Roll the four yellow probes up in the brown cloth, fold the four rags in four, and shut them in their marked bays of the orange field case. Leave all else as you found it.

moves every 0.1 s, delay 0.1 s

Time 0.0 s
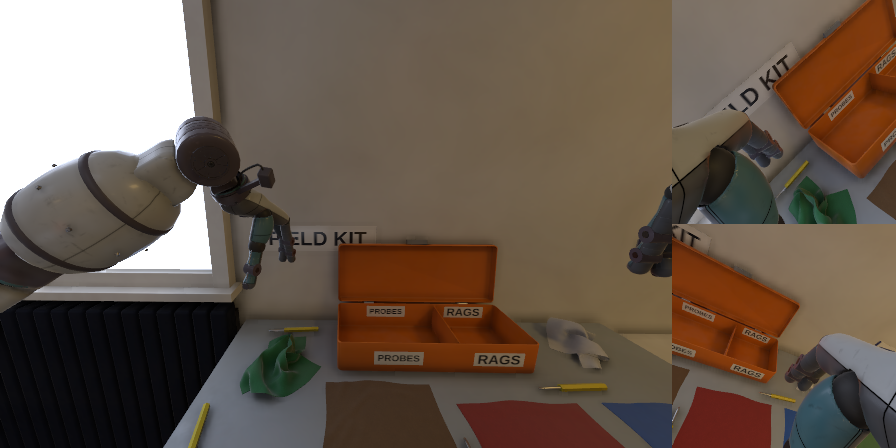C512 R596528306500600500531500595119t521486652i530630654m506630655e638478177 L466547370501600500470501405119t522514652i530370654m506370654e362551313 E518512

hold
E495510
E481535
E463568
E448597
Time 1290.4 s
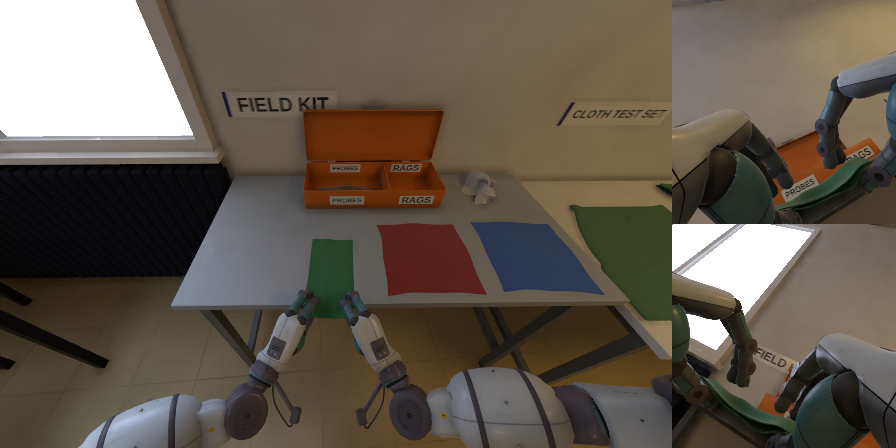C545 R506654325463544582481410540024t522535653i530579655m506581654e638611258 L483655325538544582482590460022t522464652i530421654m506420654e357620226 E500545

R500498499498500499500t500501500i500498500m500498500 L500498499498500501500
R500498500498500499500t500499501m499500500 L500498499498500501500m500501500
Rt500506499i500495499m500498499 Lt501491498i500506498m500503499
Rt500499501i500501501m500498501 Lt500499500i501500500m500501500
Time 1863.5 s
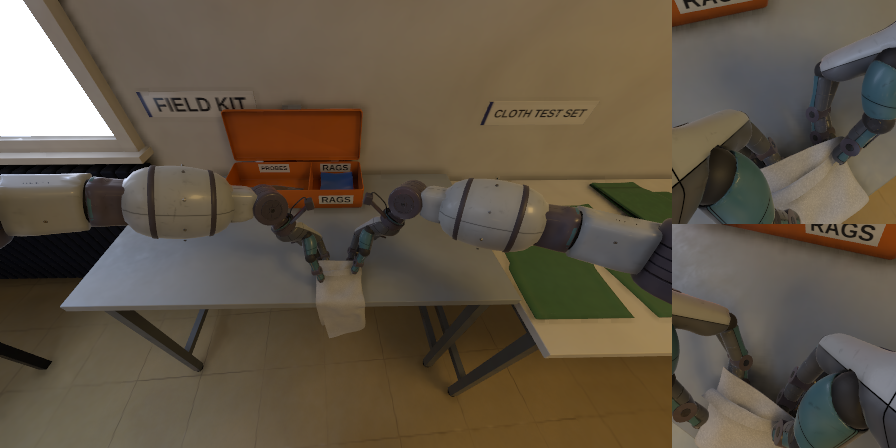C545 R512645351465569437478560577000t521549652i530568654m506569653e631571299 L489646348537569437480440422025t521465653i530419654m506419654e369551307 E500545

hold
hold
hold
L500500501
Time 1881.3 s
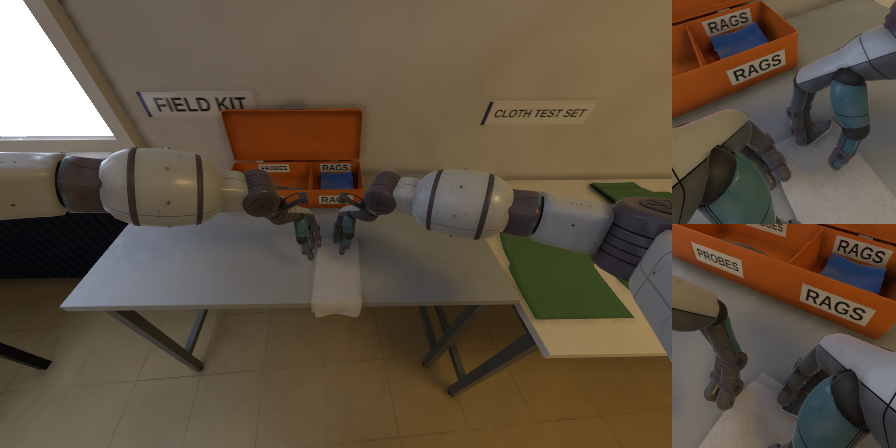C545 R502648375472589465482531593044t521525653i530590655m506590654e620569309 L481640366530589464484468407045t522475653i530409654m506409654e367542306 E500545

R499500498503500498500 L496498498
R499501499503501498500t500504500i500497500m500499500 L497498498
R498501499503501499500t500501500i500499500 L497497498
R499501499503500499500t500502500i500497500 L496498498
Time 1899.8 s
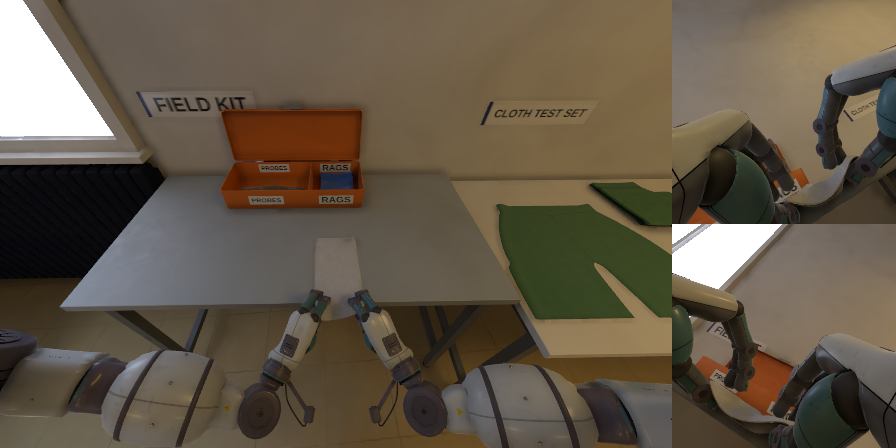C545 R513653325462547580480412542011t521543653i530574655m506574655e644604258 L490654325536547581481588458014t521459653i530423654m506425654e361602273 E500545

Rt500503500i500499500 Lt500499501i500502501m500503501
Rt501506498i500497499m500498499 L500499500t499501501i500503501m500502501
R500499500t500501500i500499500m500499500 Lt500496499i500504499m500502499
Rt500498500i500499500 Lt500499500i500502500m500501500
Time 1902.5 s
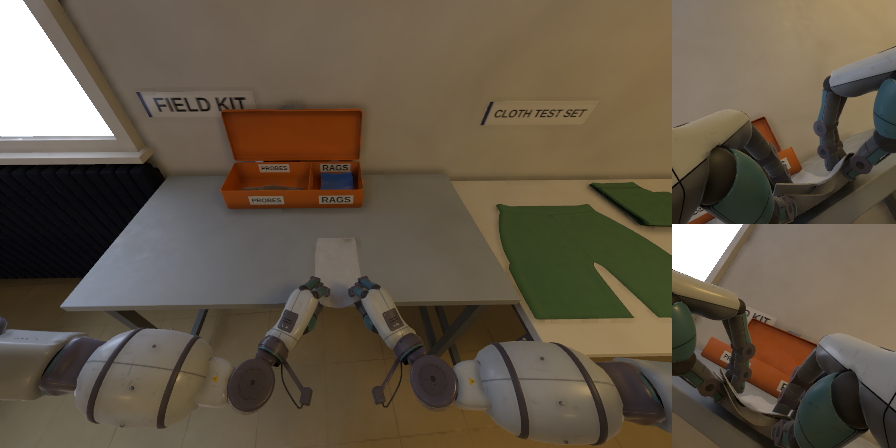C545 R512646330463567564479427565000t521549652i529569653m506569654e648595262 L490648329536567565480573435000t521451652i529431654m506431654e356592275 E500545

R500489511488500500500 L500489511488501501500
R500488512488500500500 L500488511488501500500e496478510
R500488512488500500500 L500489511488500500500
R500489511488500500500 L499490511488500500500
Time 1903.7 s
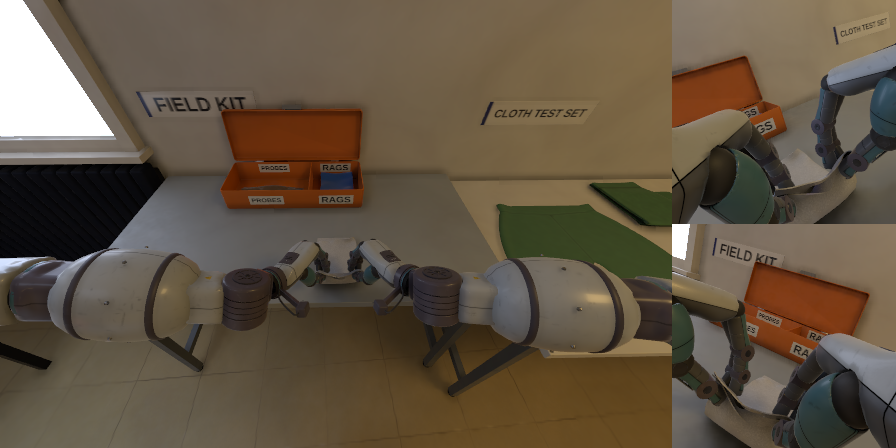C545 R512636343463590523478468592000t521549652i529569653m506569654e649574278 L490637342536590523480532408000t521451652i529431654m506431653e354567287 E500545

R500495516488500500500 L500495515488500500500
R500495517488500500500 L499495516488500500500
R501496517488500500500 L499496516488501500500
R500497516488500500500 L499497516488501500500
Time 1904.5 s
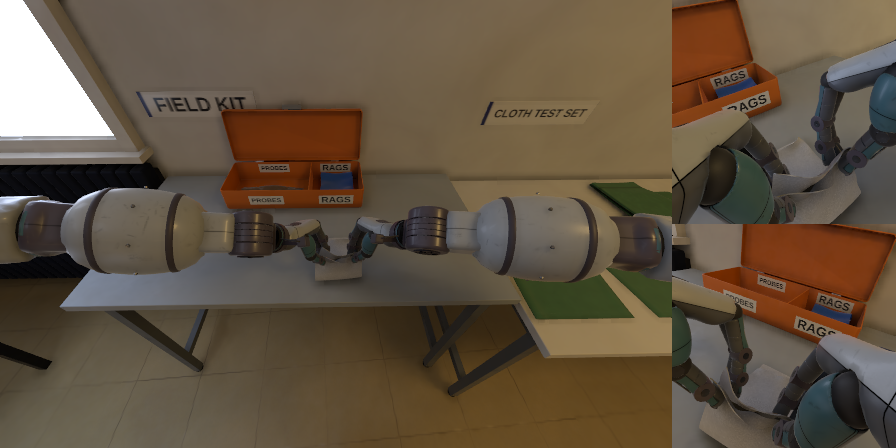C545 R512634355463593491478500598000t521549652i529569653m506569654e643559290 L489635354537593492480500402000t521451652i529431654m506431653e359551297 E500545

R500503517488500500500e488488516 L500503515488500500500
R500501517489500500500 L499501516488500500500
R500503516489500499500 L499503515488500500500
R500503516488500499500 L499503516488500500500
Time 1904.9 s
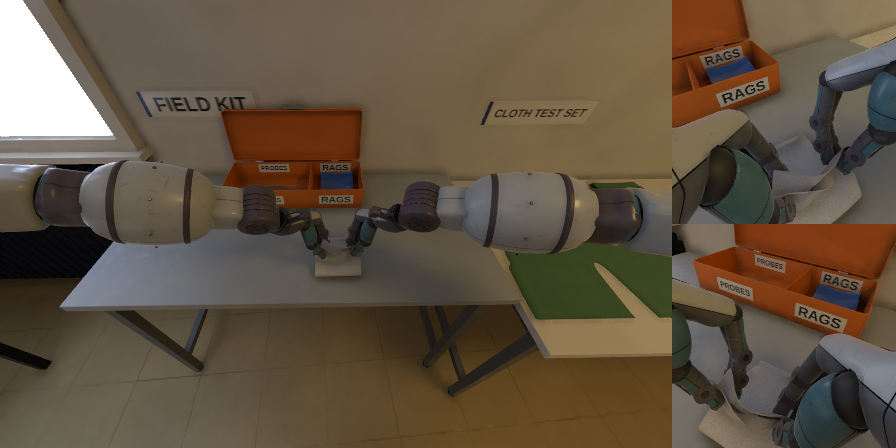C545 R512635361463590476478517596000t521549652i529569653m506569654e638553297 L489636360537590476479483404000t521451652i529431654m506431653e364542303 E500545

R500503517488500500500 L500503516488500500500
R500504517488501500500 L500504516488500500500
R501506516489501500500 L500505515488500501500
R500506515489500500500 L500505515488500500500
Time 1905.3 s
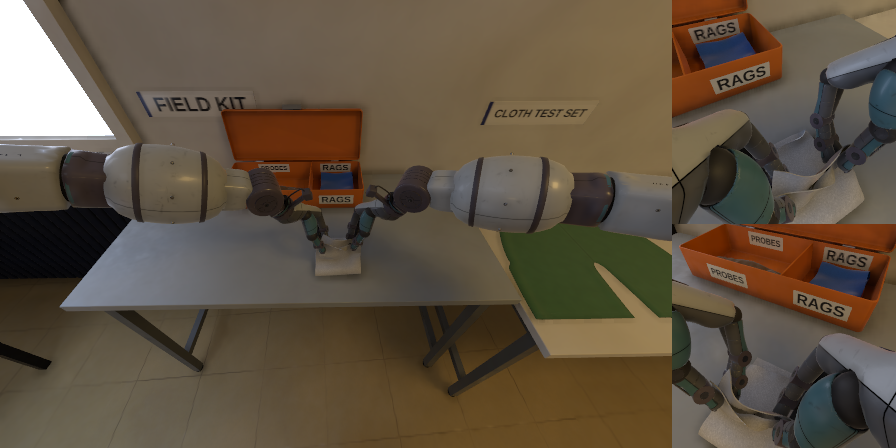C545 R512636366463584461478533592000t521549652i529569653m506569654e633552303 L489637365537584462479467408000t521451652i529431654m506431653e370540308 E500545

R501507515489500499500 L499506514488500500500e515506511
R499507515488500499500 L499508514488500500500
R500508514488500500500 L499508514489500500500
R500511514488500500500 L500510514489500500500
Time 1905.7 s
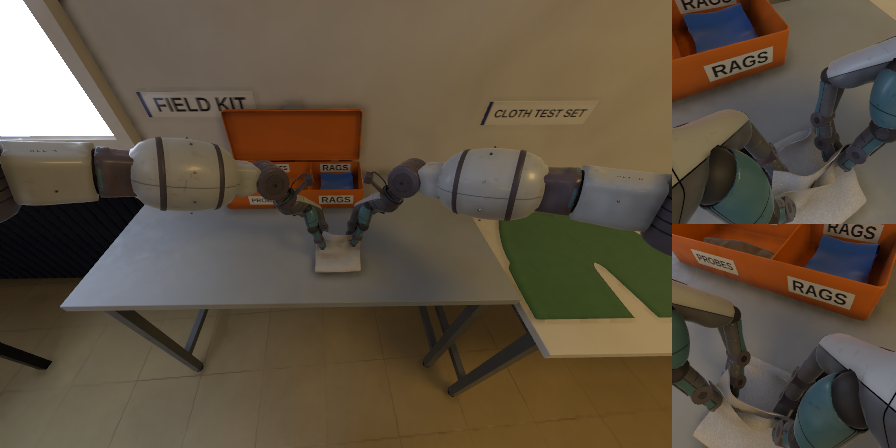C545 R512638372464577447478548585000t521549652i529569653m506569654e626555308 L489639371537577448479452415000t521451652i529431654m506431653e376543313 E500545

R500511515489500500500e479508514 L500510514489500500500
R500510515491500499500 L500511513489500500500
R500510512492500499500 L499511512491500500500
R500508509494500500500 L500508509494500500500
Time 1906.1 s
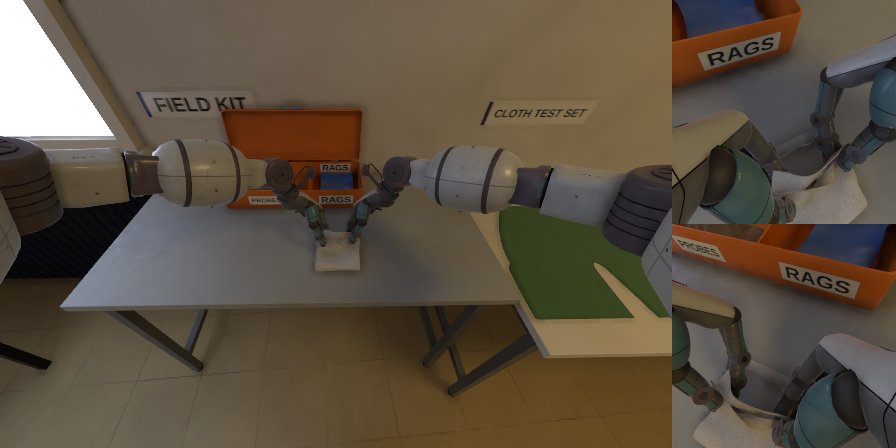C545 R511642377464567436478561576000t521549652i529569653m506569654e617558314 L489643376537567436479439424000t521451652i529431654m506431653e383550317 E500545

R500506506496500500500 L500505507496500500500
R500503502498500500500
hold
hold
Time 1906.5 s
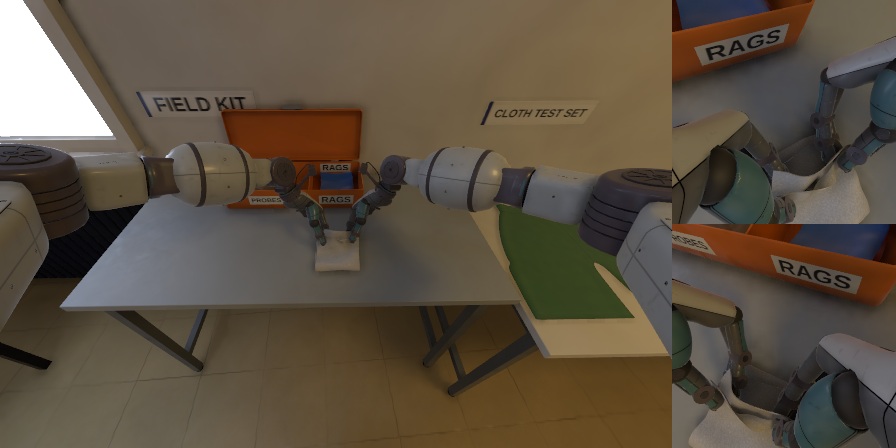C545 R511644379464563431478566572000t521549652i529569653m506569654e613561316 L489645379537562431479434428000t521451652i529431654m506431653e387553319 E500545

R500500500
L500501500
R500501502 L500501501
R500501502 L500501502
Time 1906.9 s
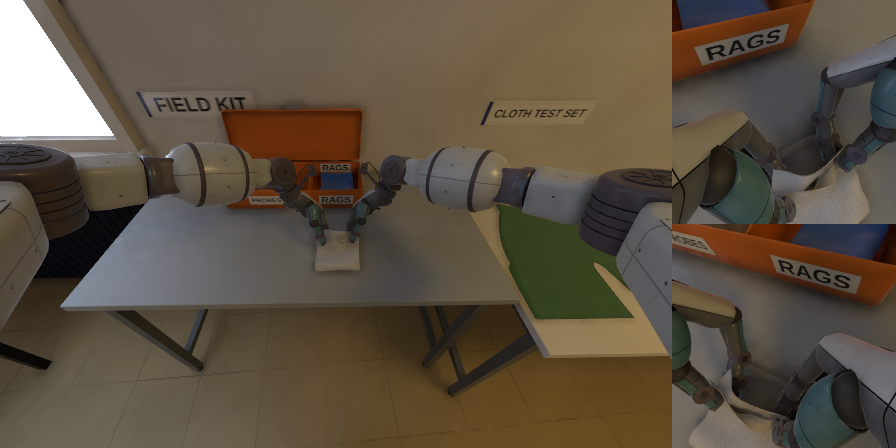C545 R511644379464563431478566572000t521549652i529569653m506569654e613561316 L489645379537563432479434428000t521451652i529431654m506431653e387553319 E500545

R500501502 L500501502
R500501502 L500501502
R500501502 L500501501
R500501502 L500501502
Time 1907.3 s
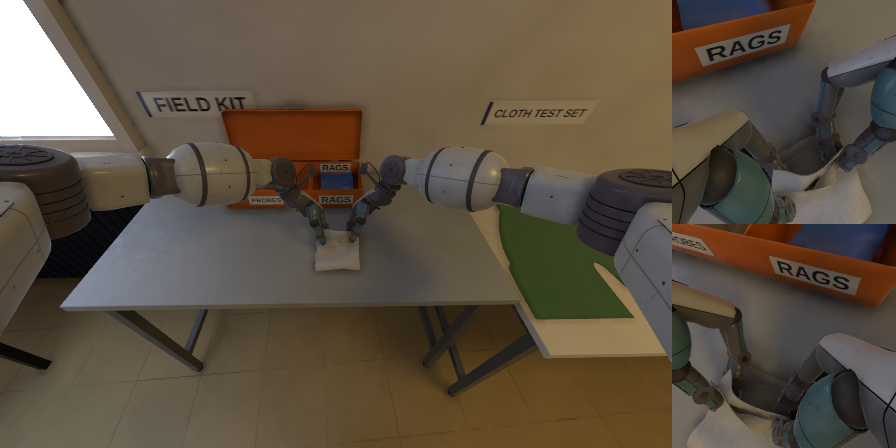C545 R511645380464563431478566572000t521549652i529569653m506569654e612562316 L489646379537563432479434428000t521451652i529431654m506431653e388554319 E500545

L500501502
R500501501 L500501502
hold
hold
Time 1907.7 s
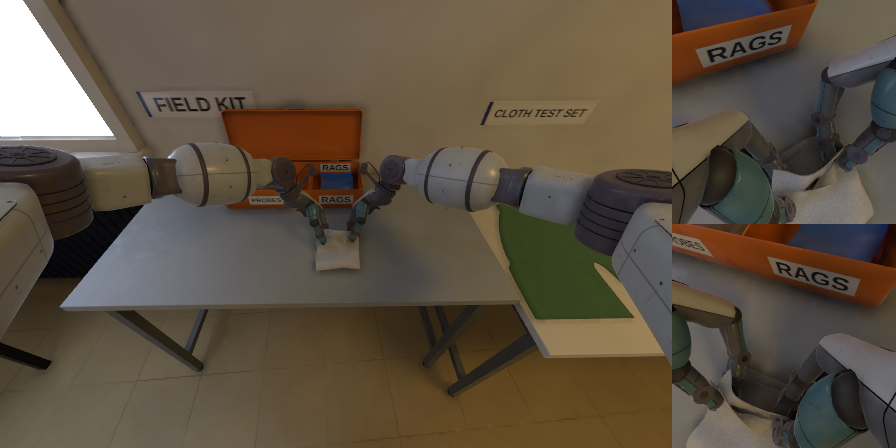C545 R511645381464563431478566572000t521549652i529569653m506569654e612562316 L489646380537563432479434428000t521451652i529431654m506431653e388554319 E500545

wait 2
Rt503518493i500489496 Lt503483494i500512496m500505498
R500499501t502509497i501494499m500498499 L500499500t502491497i500506498m500502499
Rt501496501i501503501m500504501 Lt501503500i501497500m500496500
Rt500492501i500506501m499506501 Lt500507501i500494501m500494501
Rt500492501i500506501m499506501 Lt500508501i500494501m500494501
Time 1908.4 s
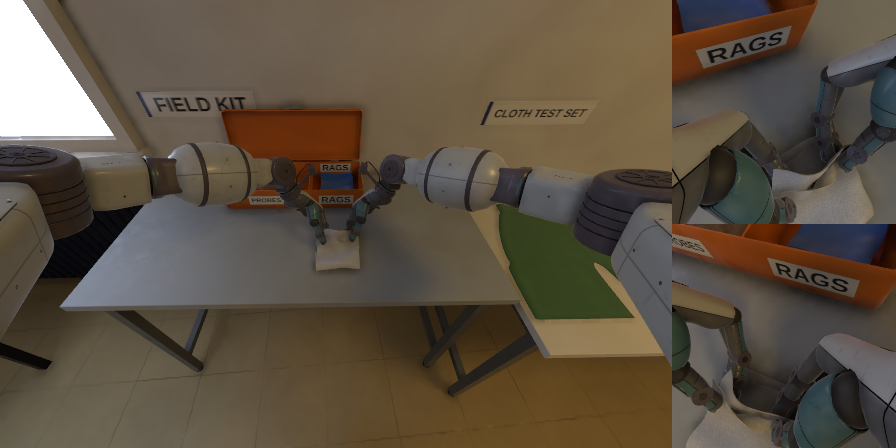C545 R511645381464563431478566572003t522548652i530570654m506571654e612562317 L489646380537563432479434428002t522452652i530430654m506429653e388554319 E500545

Rm500503500 Lm500497501
Rt500498500i500501500 Lt500502500i500499500
R500499500 L500499500
Rt500497500i500503500m500503500 Lt500503500i500497500m500497500
hold
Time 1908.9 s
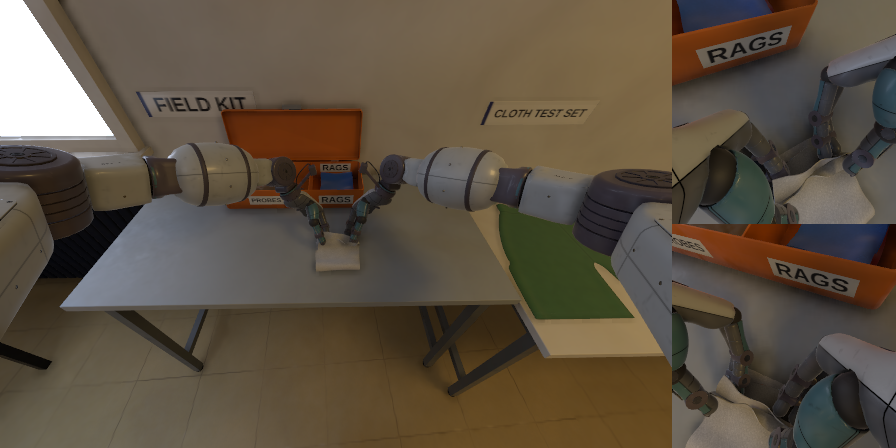C545 R511645381464563431478566572014t521541653i530575655m506575654e612562317 L489646380537563432479434428014t521459653i530425655m506425654e388554319 E500545

hold
hold
Rt500497500i500503500m500503500 Lt500503500i500497500m500496500
R500499500t500497500 L500499500t500503500
Lm500496500
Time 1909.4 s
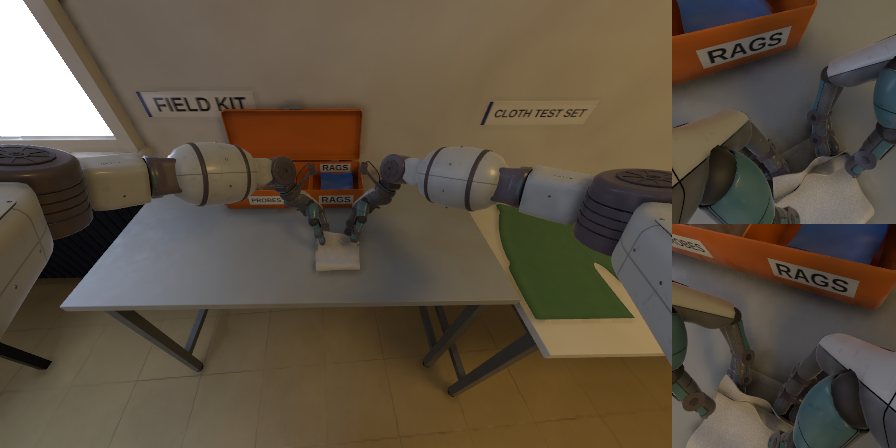C545 R511645381464563431478566572021t521537653i530579655m506579654e612562317 L489646380537563432479434428021t521463653i530421655m506422654e388554319 E500545

Ri500501500m500501500 Lm500496500
Lm499497501
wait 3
R500500501 L500500502m500499500
R500499503t500499500 L499500504t500501500i500499500
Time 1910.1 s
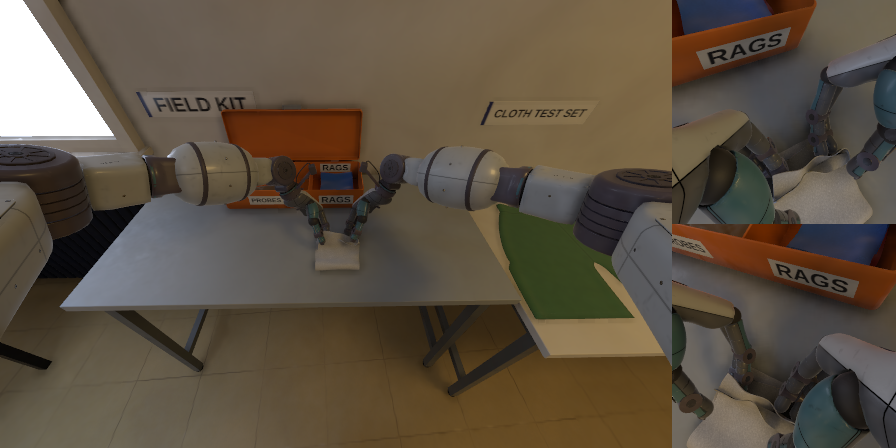C545 R511644381464563431478566572025t521535653i530581655m506581654e612562317 L489645380537563432479434428026t521465653i530419655m505418655e388554319 E500545

R501498506 L499499506e504497503
R501498509i500501500m500501500 L499499508
R501498511 L499498511
R501497512t500499500 L499497513t501501500
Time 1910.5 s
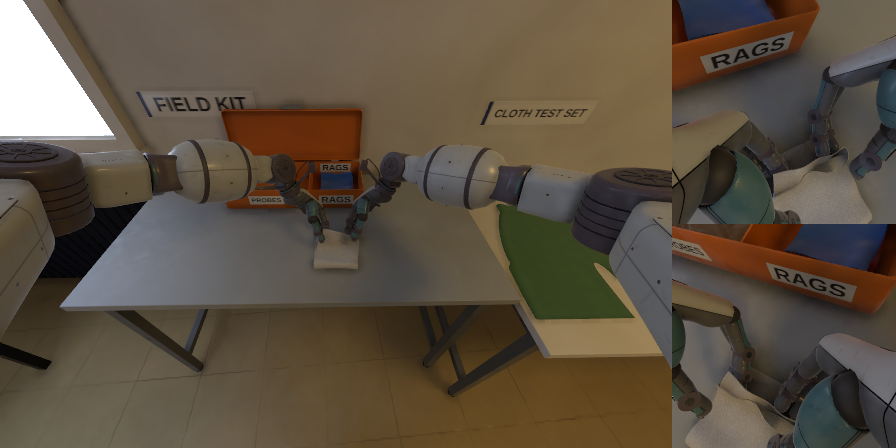C545 R512644383464563431478566572026t521535653i530581655m506581654e611562317 L489645382537563432479434428027t521466653i530418655m505417654e390553320 E500545

R502496513 L498495513
R502495513e492495505 L498495512m500501500
R502494512 L498495512
R501494512i500501500m500501500 L499494512i500499500m501500500
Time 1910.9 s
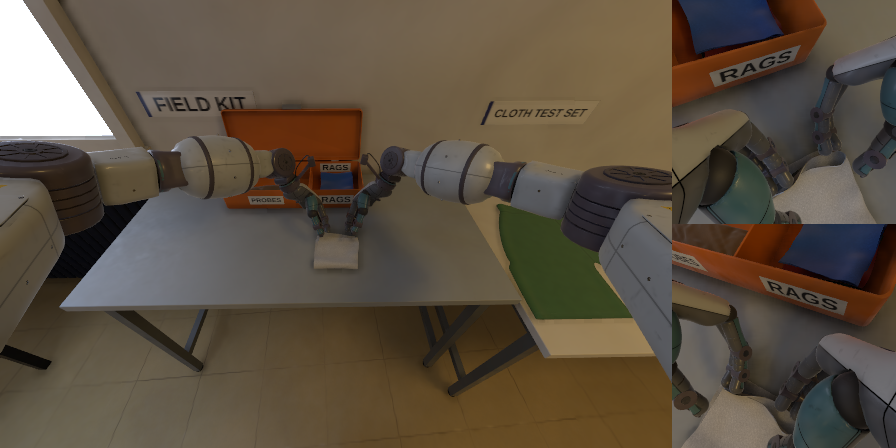C545 R512642388464563431478566572028t521534653i530582655m506582654e608561319 L488643387537562432479434428028t522466653i530418655m505417654e392554321 E500545

R502495512 L498494512m500499500
R502494512 L498494512
R502493512 L498494512
R502493511t500499500 L498493511t500501500
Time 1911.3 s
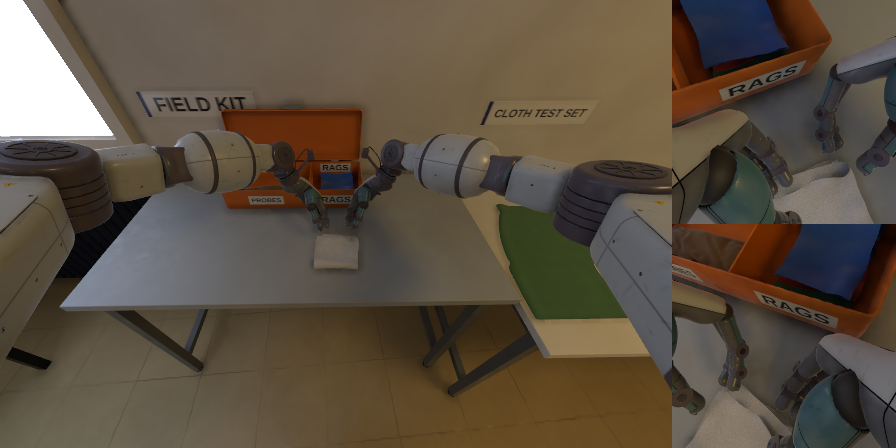C545 R513640393464563431478566572028t521534653i530583655m506583654e605560321 L487641392537563432479434428029t522466653i530417655m506417654e395554323 E500545

R502494510 L499494510
R502495509 L499495509
R500497506 L499497506e505496503
R500498504 L499497504
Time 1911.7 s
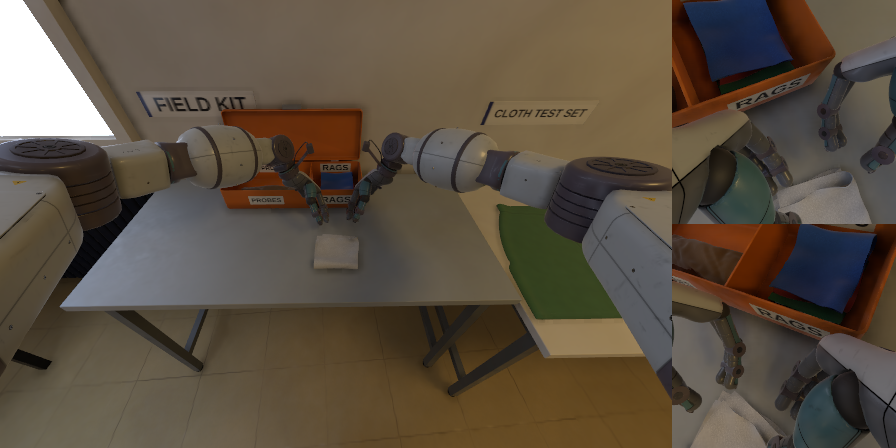C545 R514637397464563431478566572029t521533653i530583655m506583654e602560322 L487638396537563431479434428030t521467653i530417655m506417654e397554324 E500545

L499498502
L500499501
R500500500
hold
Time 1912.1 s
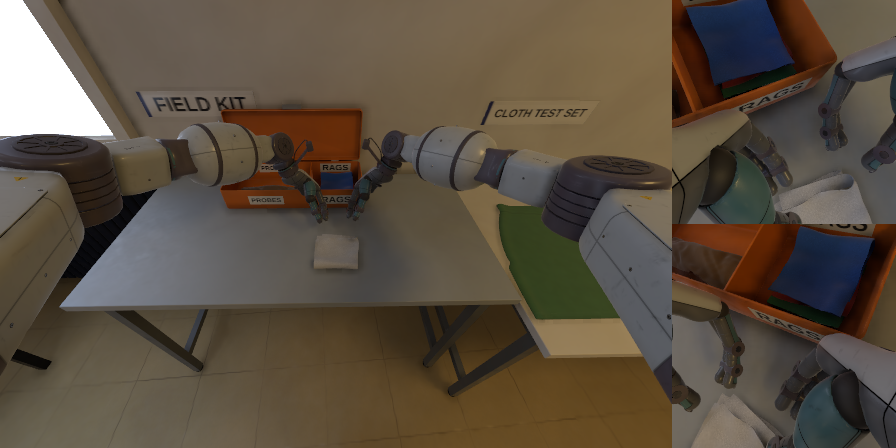C545 R514636398464563431478566572029t521533653i530583655m506583654e601560322 L486638398537563432479434428030t521467653i530417655m506417654e398552324 E500545

Ri500501500m500501500 L500499500i500499500
R500500498501500499500 L497497498502500500500
R499499496502499499500t501499500i500501500m500501500 L494495495505500500500t500501500i500499500m500499500
R498497494503498498500 L490491490509500501500i500499500
R496496492503497498500t500498500i500501500m500501500 L487488486512500500500t500502500i500498500m500498500
